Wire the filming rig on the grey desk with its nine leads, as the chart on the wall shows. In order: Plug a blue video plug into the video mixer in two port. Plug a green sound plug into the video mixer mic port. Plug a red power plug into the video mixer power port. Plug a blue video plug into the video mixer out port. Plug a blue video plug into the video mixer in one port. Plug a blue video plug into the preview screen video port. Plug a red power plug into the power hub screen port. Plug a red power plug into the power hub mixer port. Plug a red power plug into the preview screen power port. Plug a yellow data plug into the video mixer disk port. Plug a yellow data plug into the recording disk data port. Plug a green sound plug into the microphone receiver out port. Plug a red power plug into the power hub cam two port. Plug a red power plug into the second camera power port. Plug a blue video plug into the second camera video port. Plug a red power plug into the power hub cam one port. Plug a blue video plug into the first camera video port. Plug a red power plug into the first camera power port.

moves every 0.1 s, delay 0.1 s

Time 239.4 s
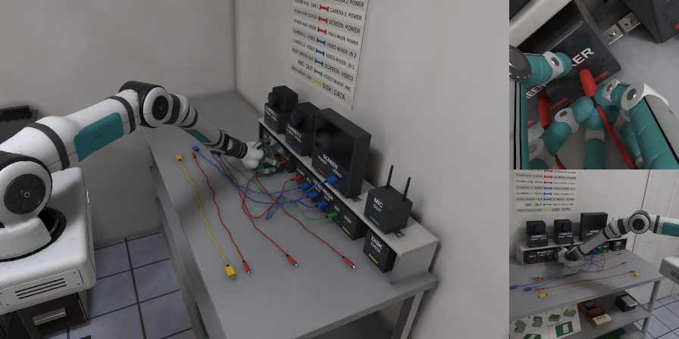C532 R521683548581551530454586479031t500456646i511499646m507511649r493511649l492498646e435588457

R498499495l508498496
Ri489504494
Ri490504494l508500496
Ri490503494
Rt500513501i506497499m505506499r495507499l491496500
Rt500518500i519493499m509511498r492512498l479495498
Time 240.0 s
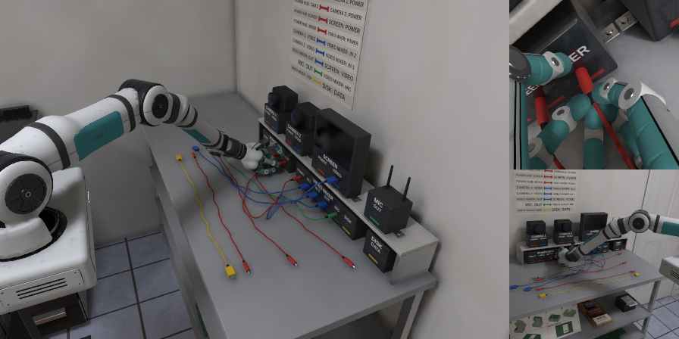C532 R520684547581551530454586479029t500456647i510497646m507510648r493509648l491495647e435586457

Ri522493500l478495498
Ri512496501l487498500
Ri502499501r497504500l498500501
Ri497501501r498503500l503501501
hold
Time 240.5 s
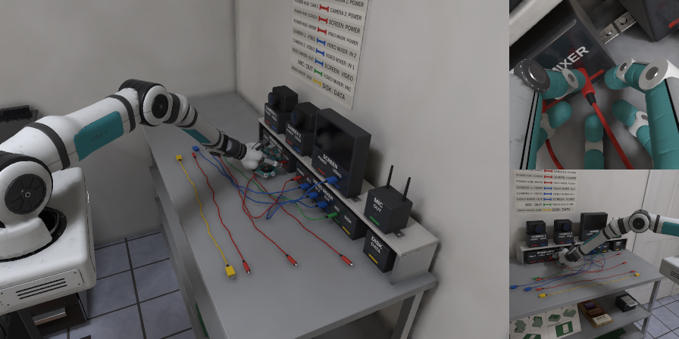C532 R520683547581551529454586480036t500474647i527491646m515521646r485521646l472491646e435586457

hold
hold
R497496498t500497500i503499500m502502500r498503500l498499500
R494491497t500494500i506498500m504505500r496506500l495498500
R490483495t500491500i509497500m505508500r493510500l492497500
R486477493t500490500i510497500m506509500r491512500l490497501
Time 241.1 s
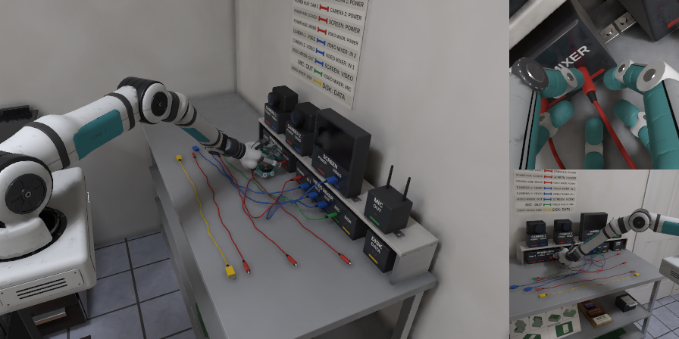C532 R519682547581550529454586480042t500471647i527491647m517523646r482524646l473491646e435584457

R479471491t500489500i511497500m507510500r491513499l489496500
R472469488t500491500i509497500r496506500l491497500
R466476485t500495500r499501500l494498500
R462485484m502502500
R460489483i501500500
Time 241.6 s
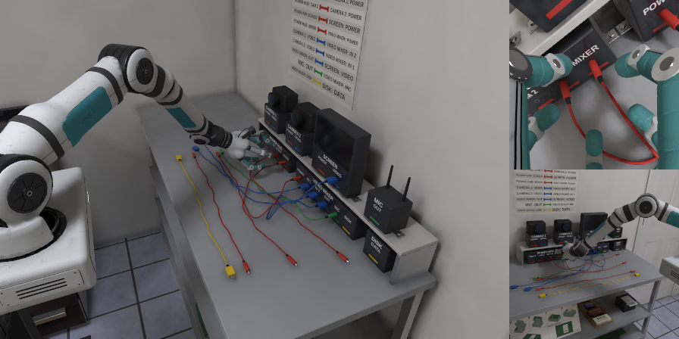C532 R507669541581550530454586480072t500456647i541487647m525534646r473537646l459487646e428564456

R459490483
R459490483
R462490484
R477493490
R492498496
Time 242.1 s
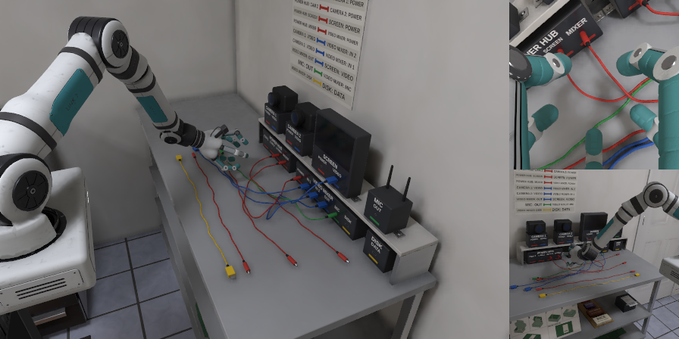C532 R485663532581550530454586480072t500456647i542486647m526535646r474536646l458486646e418550453

hold
hold
hold
hold
B500503500
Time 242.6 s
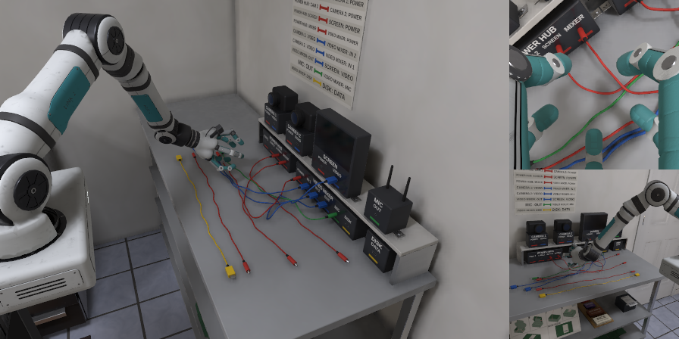C532 R483663531581551529454586480072t500456647i542486647m526535646r474536646l458486646e417549453

B500512500
B500524500
B500535500
B500543500
B500548499
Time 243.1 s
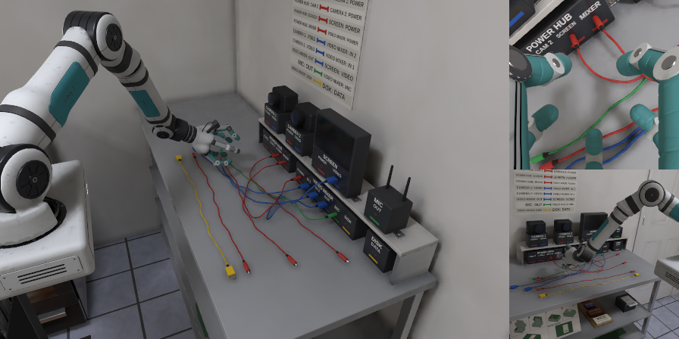C532 R479663542581551530454586480072t500456647i542486647m526535646r474536646l458486646e413550462

B500548499
B500544500
B500538500
B500529500
B500517500
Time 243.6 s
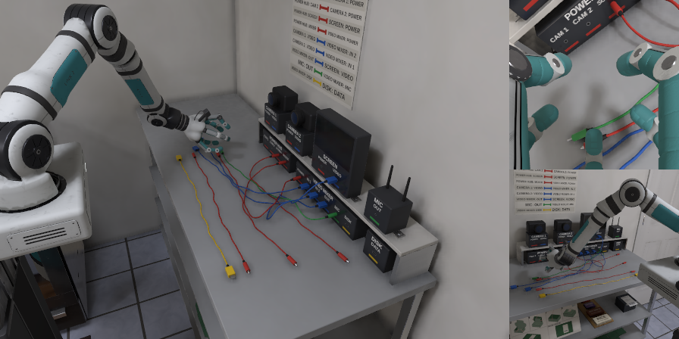C532 R469663564581551529454586480072t500456647i542486647m526535646r474536646l458486646e403549484

hold
hold
hold
hold
hold
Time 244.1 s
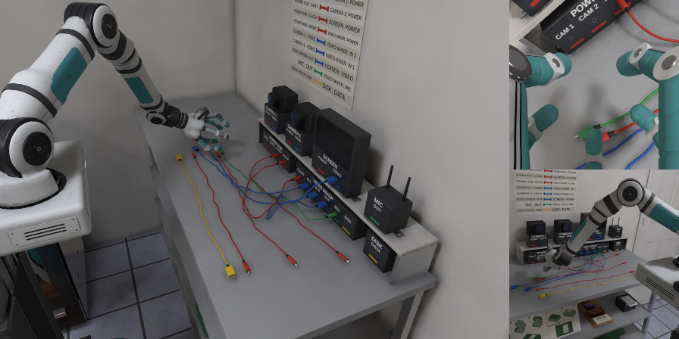C532 R469663565581551529454586480072t500456647i542486647m526535646r474536646l458486646e402549488

hold
hold
hold
R505493485494498505500t500503500i497501500m498498500r501499500l502501500
R511489471489497510500t500505500i495502500m497497500r502497500l504501500
R517488460489497511500t500505500m497497500l504501500
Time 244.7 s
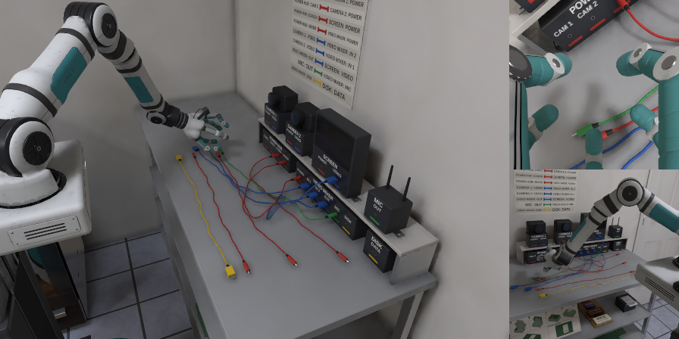C532 R469662564579554528452584476071t500457647i541487647m526535646r474536646l459487646e402547487

R519490454489498511500t500505500i495502500m497496500r502497500l504501500
R520492452491499510500t500505500i495501500m498496500r502497500l504501500
R520494452493500509500t500505500i495501500m498496500r502497500l504502500
R520495452495501509500t500505500i495501500m497496500r502497500l504502500
R520496452496501508500t500505500i495502500m497497500r502497500l504502500
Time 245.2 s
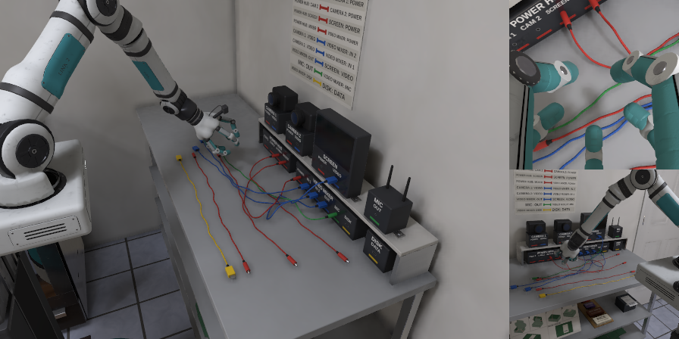C532 R480658540567572519439568459058t500465647i534489647m522529646r477531646l465488646e411532472

R521497452497502507500t500505500i495502500m497497500r502497500l504501500
R521497452498503507500t500505500i495502500m497496500r502497501l504501500
R521498452498503506500t500505500i495502500r502497501l504501500
R521498452499503505500t500505500i495502500m498496500r503497500l504501500
R521499452500503505500t500505500i495502500m497496500r504496500l504501500
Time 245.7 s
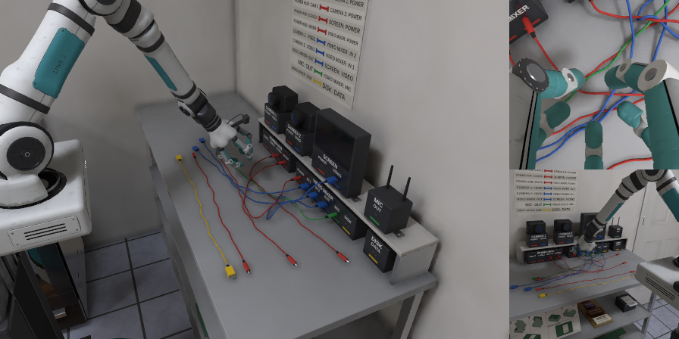C532 R493657514557581512429556458045t500473647i526492647m517524646r480527647l470491646e418525459

R521500452501504505500t500505500i495501500m497496500r503496500l504501500
R522500453501504504500t500505500i495501500m497496500r503496500l504501500
R522500453501504504500t500505500i495502500m497496500r503495500l504501500
R523501453502504503500t500505500i495502500m497496500r503495500l505502500
R523501453503504502500t500505500i494502500m497496500r503495500l505502500
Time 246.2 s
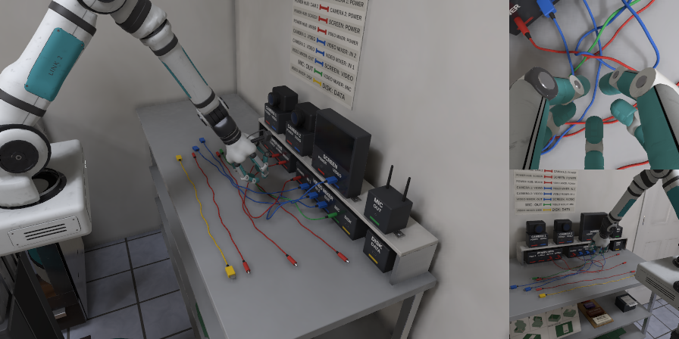C532 R506658489550586510421550464030t500481647i519494647m514519647r484522647l476492647e426522446

R523502453503504501500t500505500i494502500m497496500r504495500l505502500
R524502454503504501500t500505500i494502500m497496500r504495500l505502500
R524503454503503500500t500505500i494502499m497496500r504495499l505502500
R525504455503503499500t500505500i494502499m497496500r504495499l505501500
R524504458503502499500t500506500i493502501m497495500r503495500l505501500
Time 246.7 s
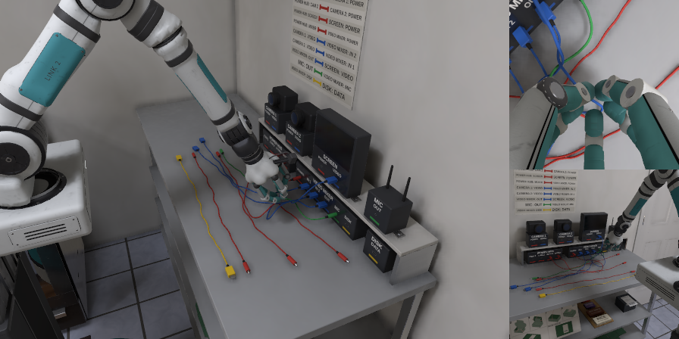C532 R520660464548587512418549472014t500489647i512497647m510513647r490514647l483495647e434523434

R523504462503501498500t500506499i492502501m497495499r503496500l505502499
R524506462504501497500t500505499i492501500m496494499r503496500l506502500
R528508460504500495500m496494499r504495499l506502499
R532511461503499493500m495492501r504495500l507502499
R535513464503497491500r505493501l509503501
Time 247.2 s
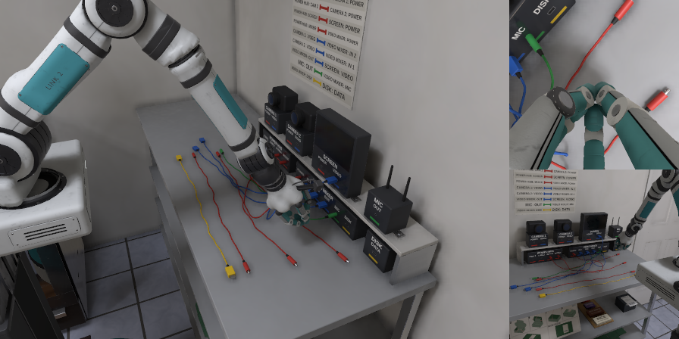C532 R535664443552584517419554477006t500492649i510498651m506510649r493509648l488496648e444529423

R536517473502494490500t500507496i489502495m495491495r505494498l509503497
R536522485502491488500m495491492r505494494l508503494
R527521494501493490500i490503495m494492493r504495494
R511517498500497495500t500507496i489504495m493491493r504495494l508503493
R501509501500499498500r504494495
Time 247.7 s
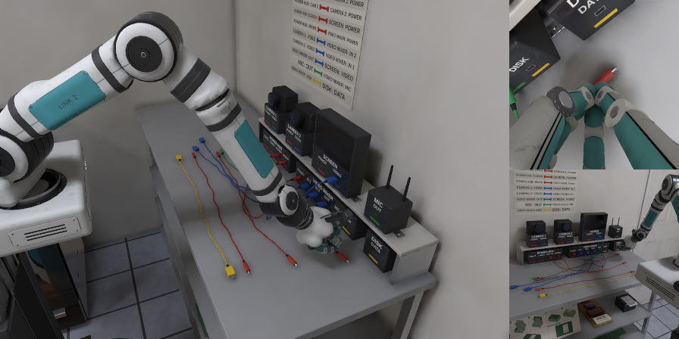C532 R555674432563573527432568472004t500492648i509498651m506510650r494508648l489497649e457545414

hold
Rr504494496
Rt500506496i490503495m493490494
Ri491504495
Rt500505496r504494496l508503495
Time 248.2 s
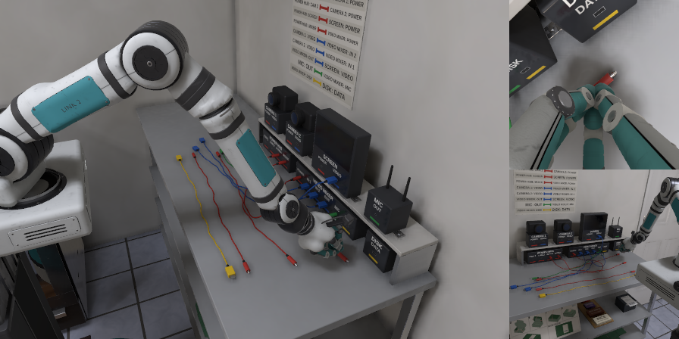C532 R555677432564572527434569472004t500492648i508499651m505510650r493508648l489497648e458547414

Rm493490494
R499500501i492504496r504494496
Rt500505497i493504496m493489494l507503496
R499499501m492489494r503494496
Rt500504497
Ri494505497
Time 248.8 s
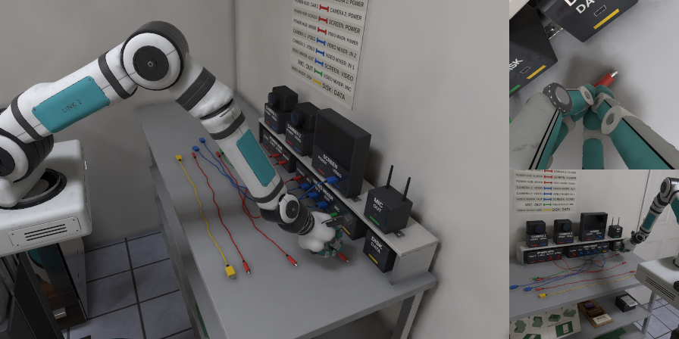C532 R555677433564572527434569472004t500492647i507500650m504511650r493507647l488496648e458547414

R501501501
R510509507t500504497m492489494
R518517513r503495497l506504496
R519517512
R514513507m492490494
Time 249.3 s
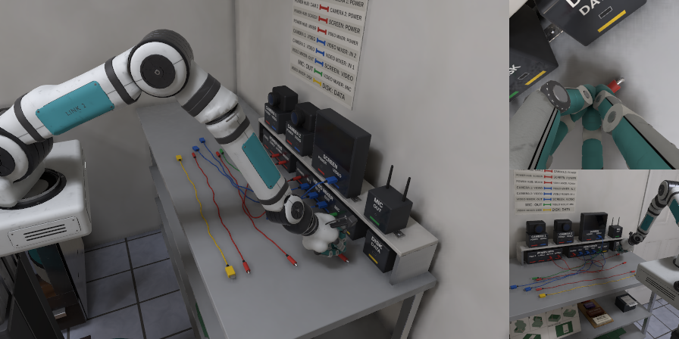C532 R559681436564572528434569471004t500491646i508500651m503510651r492507647l488496648e461553416

R507509502i494505497r503495497
R501507500i495505497l506504496
R497506499t500503498r503495497
R494507498m494492495r503496497l506504496
R489507496m494493495r503496497
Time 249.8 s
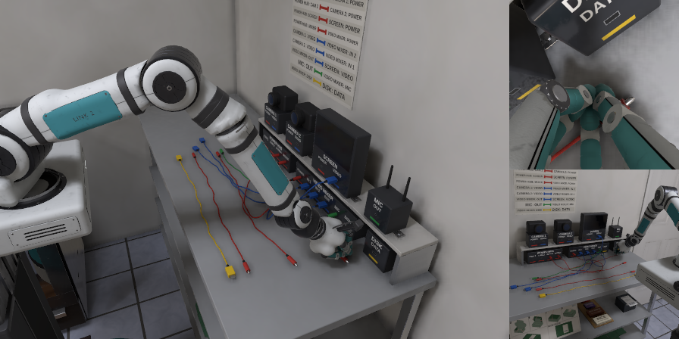C532 R564686438564572528434570471003t500491646i509499651m501508649r490506647l487495648e463558417

R485504495i495506497l506505496
R489497497t500504497r504496497l505505496
R494489499i495505496m497497497
R494475498i495504496r504496497
R491467496i495503496
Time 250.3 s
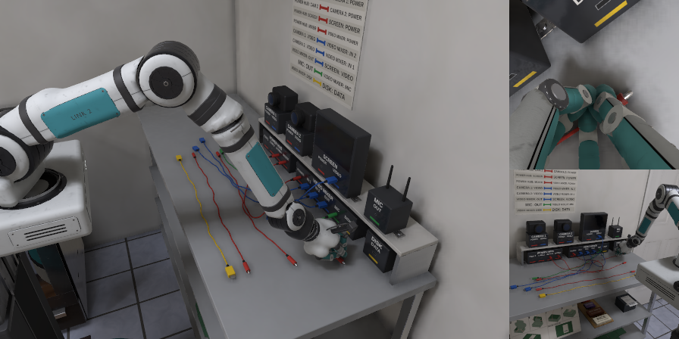C532 R560685437564572527434569471004t500491645i509501651m498505648r487507648l487495647e462555417

R493478497t500496500i501502500m500497500r502499499l498503499
R497493499t500497501r503497499l499503500
R499500500500500500500t500497500
Rl499503500
Rt500500501r504495500l500503499
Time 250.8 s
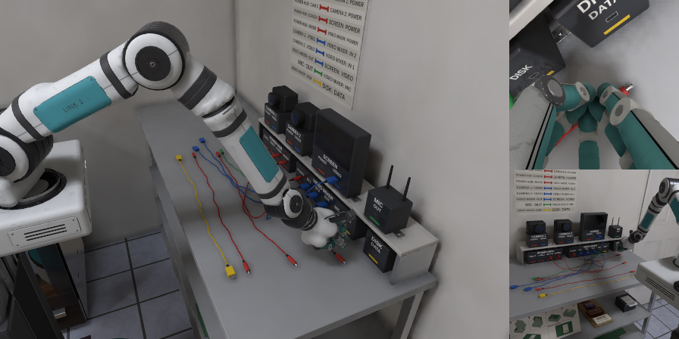C532 R558676436564572527434570472006t500488646i512502652m499504648r486508649l486495648e458548416

R499499499t500500501i497501499
Rt500501501i497501498m500499500r505494500
R497494499t500503500r504494498l500502500
R493484497500500499500i496501499
R489483494t500504500r504495497
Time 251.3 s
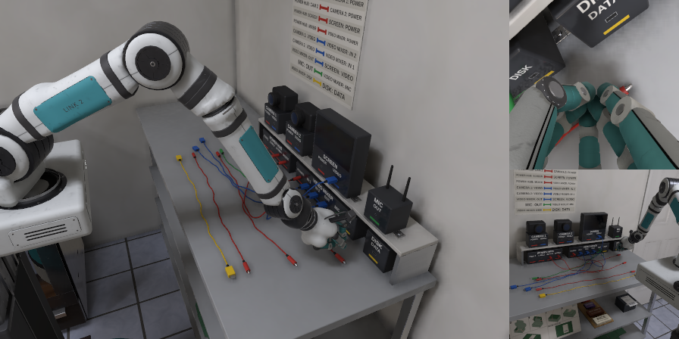C532 R557675435564572527434570472004t500489647i512502651m499503648r487508652l486495647e458547416

R487497493t500504499l495501499
R489510495500500501500t500505499
R494515498t500502498i493502496m498497498r505493495l499502498
R498511500t500503498i490502495m497494497r506492494l503503498
R500504500r506492494
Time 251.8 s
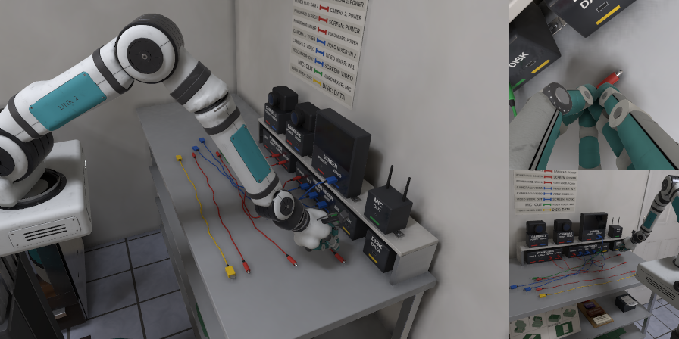C532 R552676433564572527434569471003t500491647i512502652m499504648r487507651l483495646e457545414

Rt500503498
hold
hold
R509508506t500503498m499496498
R518517513
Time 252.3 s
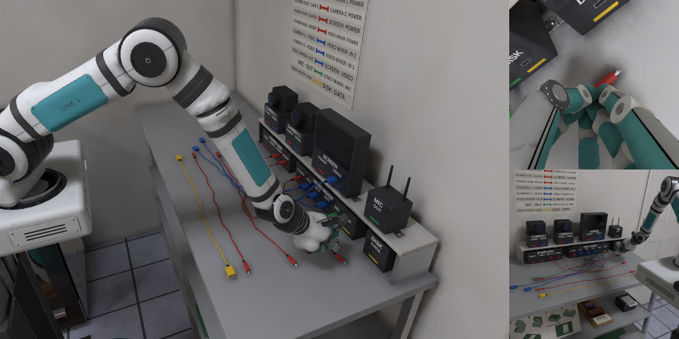C532 R553677433564572527434570472003t500490647i510501651m497503648r487507650l484495646e457546414

R519519512t500500499i497501499m503500501r503496499l493500501
R515513507t500503500l496501501
R508509503l497501501
R502507500i495501498l498500500
R498506499t500504499r504496498l499500500
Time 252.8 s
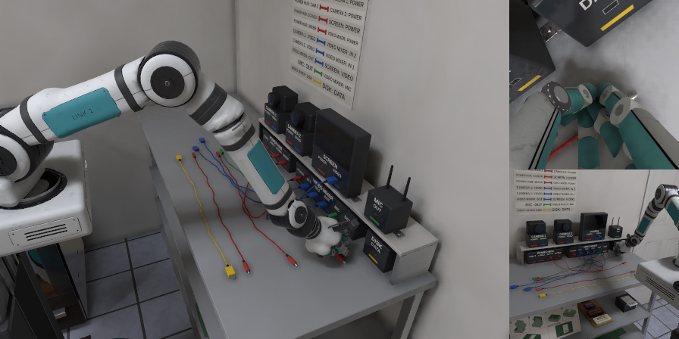C532 R561686438564572527434569471003t500490648i512501652m499503648r486507651l480495647e463556417

R496504499
R495503498r504496498
R494501498i494501498
R496496499
R498488499
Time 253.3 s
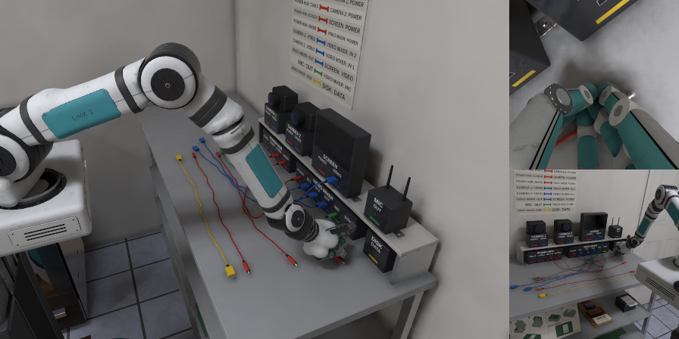C532 R559687437564572527434570472002t500491648i512501652m499503648r487505651l479494647e463557417

R495475498t500501498i493501497m501499500l497500500
R491467497t500504496i488503495m498495497r506494494l501501498
R493477497t500504497
R497492499
Rl502501499
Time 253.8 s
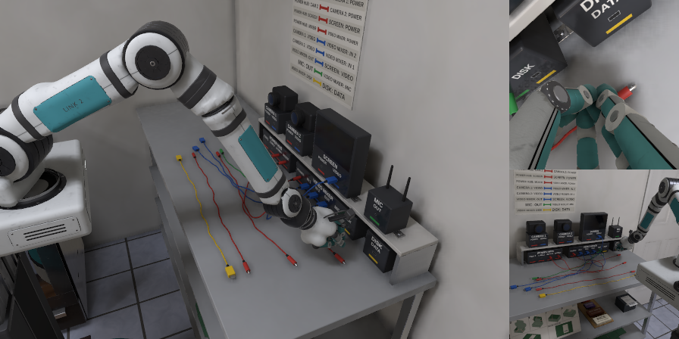C532 R557676436564572527434570472003t500491647i510501651m498503648r486505649l478494646e458548416

Rt500503498m500495499
R496498498
R480490492
R464483486m501495498
R457479483
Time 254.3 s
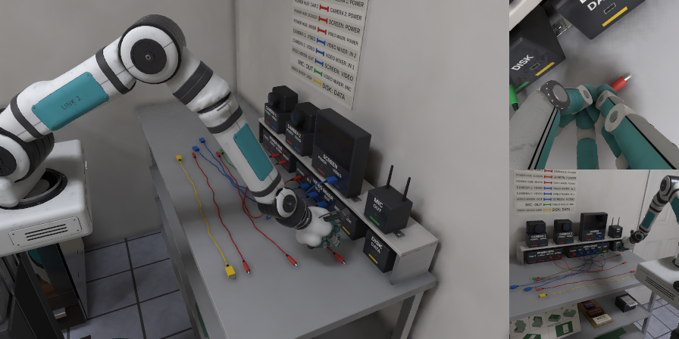C532 R552674434564572527434570472003t500491646i510501651m497503648r486505649l478494646e457545416

R457480483
R457481483m502495498
R460482484t500503498
R475488490m502495499l503501499
R491496497
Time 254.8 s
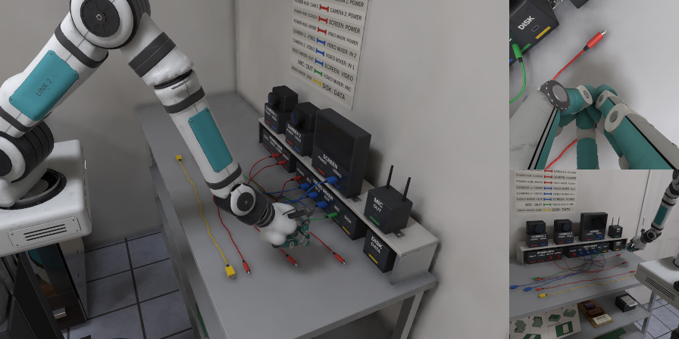C532 R530663424564572527434570472003t500491646i510501651m498503647r486505649l478494646e444529410

Rm503495499
hold
Rt500503498 B500499500
B500491500
B500477500
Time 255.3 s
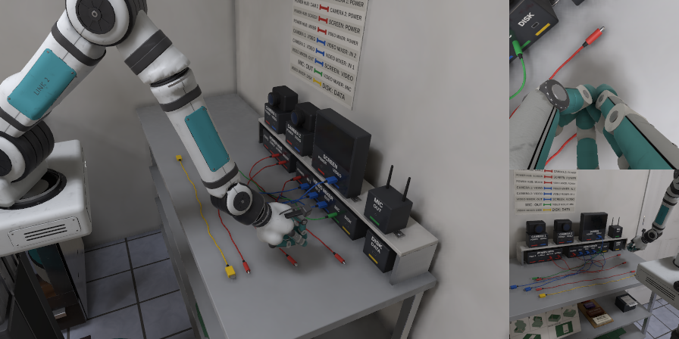C532 R529663424564572527434569471003t500491646i510501651m498503648r486504649l479494645e443527409

Rm504495498 B500463500
Rt500502498 B501452500
Rm504495499 B501446500
Rm504495499 B500446500
B500453500
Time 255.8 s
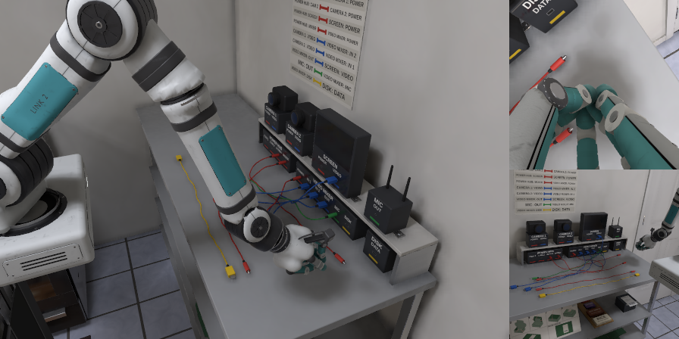C532 R539664402564572527434569472003t500491645i510501651m498503647r486504649l479494645e452528390

Rm505495499 B500463500
B500477500
hold
R498498503500500500500
R498499502
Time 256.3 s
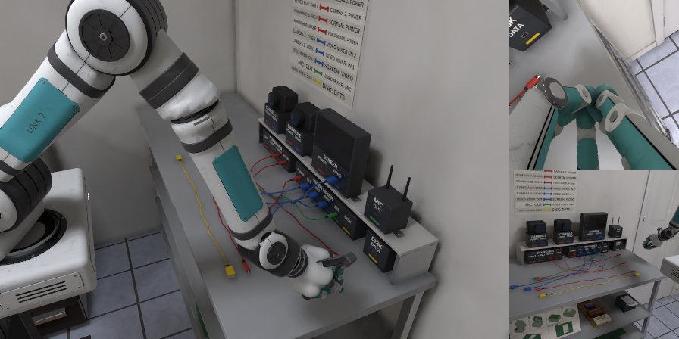C532 R545663389564572527434569472002t500491645i510501651m498503647r487504648l479494645e458527375

Rm506495499
hold
hold
Rm506495500
hold
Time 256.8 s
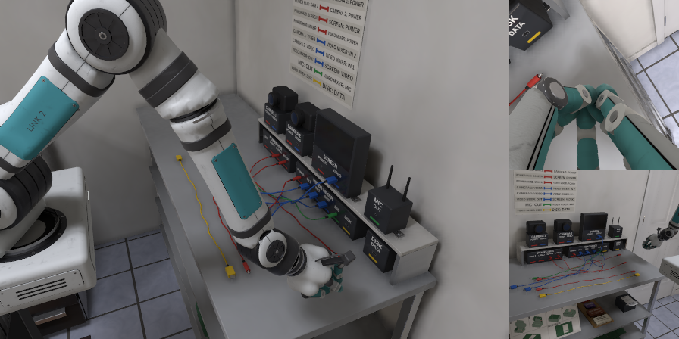C532 R544663390564572528434569472002t500491645i510501651m499504647r487504648l479494645e458528375

hold
Rt500502499l503501499
Rm507495499
hold
Rm507495500
Rm507495500
Ri490503495
hold
Rm507495500r505495497
hold
Ri491503496
hold
hold
hold
Ri491503496
hold
Ri492503496
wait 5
Ri493503496
Ri493503496
Ri493503496
Ri493503496l503502500
Ri493503496
Rt500503499i494504495r502493496l503502499
R498497502495491497500t500497501i500502498m511500502r498498498l499500499
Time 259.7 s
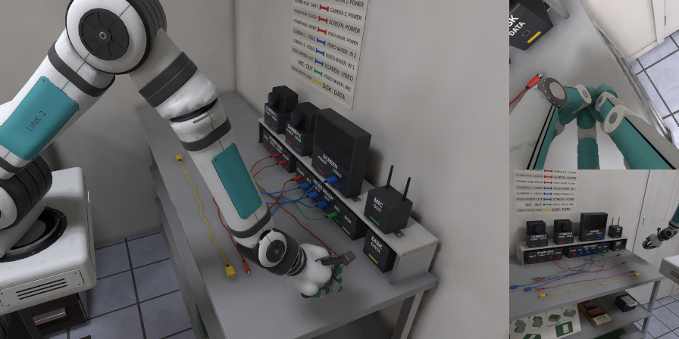C532 R544663390564572528434569472002t500491645i511501651m499504647r487504649l481493646e458528375

R496493506488478494500t500480503i517496500m522515505r487512501l488497501
R494492508485470491500t500466501i532491497m530528501r478526499l479495501
R493493510485468490500t500472500i533491498m527530500r483530499l480494501
R492494511485469491500t500482499i521491496m516522497r491521498
R492494511485469490500i508494497m506511498r499512499
